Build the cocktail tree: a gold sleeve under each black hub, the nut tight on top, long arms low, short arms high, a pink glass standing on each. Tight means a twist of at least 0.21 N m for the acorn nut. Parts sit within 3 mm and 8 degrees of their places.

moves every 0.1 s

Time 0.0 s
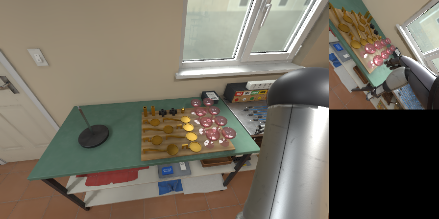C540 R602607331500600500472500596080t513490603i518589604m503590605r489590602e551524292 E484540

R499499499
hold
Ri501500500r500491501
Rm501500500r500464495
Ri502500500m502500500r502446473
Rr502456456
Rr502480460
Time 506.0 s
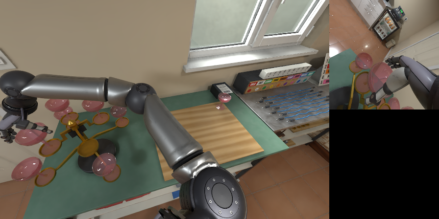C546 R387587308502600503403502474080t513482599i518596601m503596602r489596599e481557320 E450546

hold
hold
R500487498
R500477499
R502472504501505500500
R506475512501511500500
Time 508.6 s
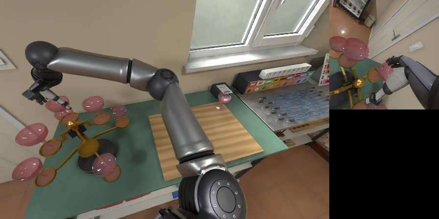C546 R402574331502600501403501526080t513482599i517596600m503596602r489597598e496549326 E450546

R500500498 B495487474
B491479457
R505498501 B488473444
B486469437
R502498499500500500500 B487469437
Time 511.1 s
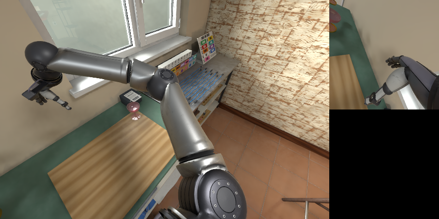C546 R402574331502600501403502526080t513482599i517596600m503596602r489597598e496549326 E450546

hold
E507500
E529500
E561500
E588500
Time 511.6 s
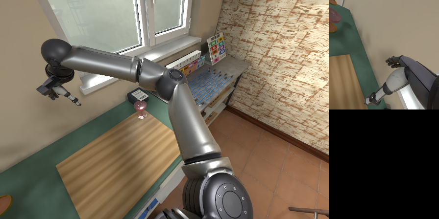C546 R413574340502600501406502535080t513482599i517596600m503596602r489597598e506549325 E456546

E597500
E584500
E554500
hold
hold
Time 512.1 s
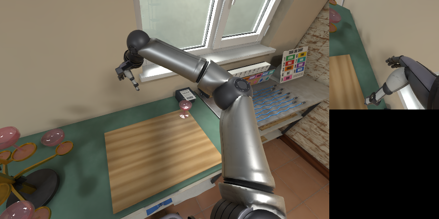C546 R461574364502600500427502568080t513482599i517596600m503596602r489597598e541549315 E478546

hold
hold
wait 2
R509504506500505500500
R520509514500510500500
R534516524500517500500
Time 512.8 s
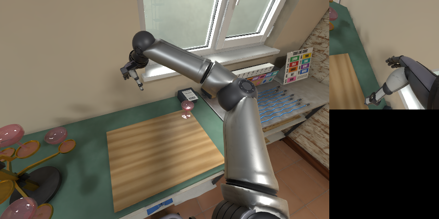C546 R465576367502600500431502572080t513482599i517596600m503596602r489597598e544550315 E479546

R544522530500521501500e523510498
R550527533501524501500e524513498
R552531533501526500500e523514497
R553533531501527500500e521513497
R553535529500527500500e519515497
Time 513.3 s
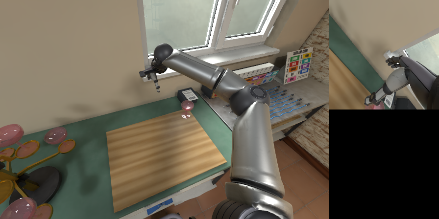C546 R486588381501600500461501592080t513482599i517596600m503596602r489597598e554554313 E479546

R553537527500526500500
R553539526501526500500
R552540524501526500500
R552542523501526500500
R551544521501525500500
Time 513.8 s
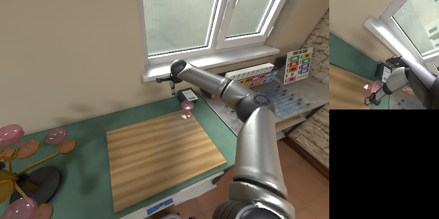C546 R510606393500600499501501600080t513482599i517596600m503596602r489597598e559561313 E479546

R551546519501525500500e504519500
R548547516501524500500e501520501
R544546513501522500500e498522503
R533539510501516500500
R521529506501510500500
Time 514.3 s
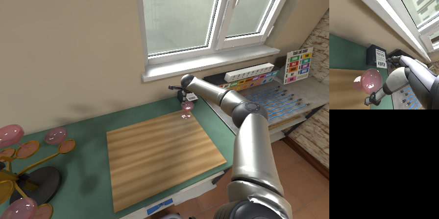C546 R530627401500600500535500594080t513482599i517596600m503596602r489597598e559569313 E479546

R510516502501505499500
hold
R500501498500501500500
hold
hold
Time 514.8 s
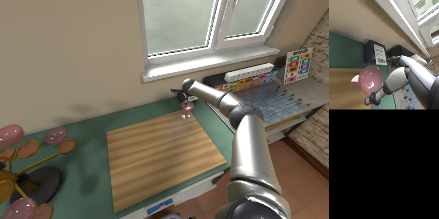C546 R533631402500600500539500592080t513482599i517596600m503596602r489597598e559571314 E479546

R499511500
R499523501
R499531501
R499528500
R499518499
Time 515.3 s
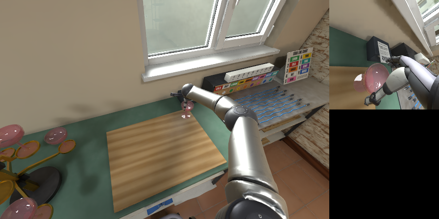C546 R533640402500600500539500592080t513482599i517596600m503596602r489597598e556575314 E479546

R499508499
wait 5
R500498499
hold
hold
Rt500505503i500495503m500495503r500496503
